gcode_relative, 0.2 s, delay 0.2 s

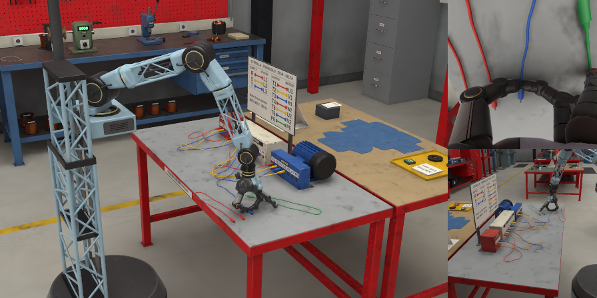R 544 -487 3, 3 0 -100, 100 -2 3, 0, tips 0 -15 157, 30 121 160, 0 8 159, -30 121 160. Camera -655 -2411 1222, 45 81 -38, 87 -49 0

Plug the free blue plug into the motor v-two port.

G91 G1 X-0.7 Y0.2 Z18.6
M100 (thumb) 0.0 -1.6 1.0
M100 (index) 0.0 -4.0 3.0
M100 (middle) 0.0 3.9 2.9
M100 (ring) 0.0 -4.3 3.3
